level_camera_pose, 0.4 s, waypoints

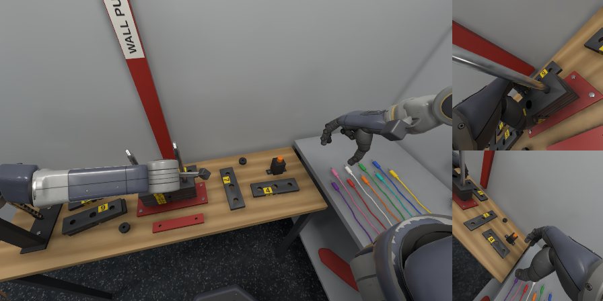R 289 364 332, -1 100 0, -46 0 89, 63, tips 16 7 125, 24 86 126, 6 86 126, -10 40 66, -22 39 59. L -196 550 347, -24 97 -3, 22 2 -97, 49, tips 15 -15 125, 24 -79 126, 6 -79 125, -10 -43 56, -22 -42 51. Base. Head -12 48. Camera 1416, 0 74 67, 100 0 0
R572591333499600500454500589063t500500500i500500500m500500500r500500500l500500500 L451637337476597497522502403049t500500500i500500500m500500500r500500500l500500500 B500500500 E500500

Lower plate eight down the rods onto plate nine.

L451638337476597497522502403050t500501500i500498500m500499500r500501500
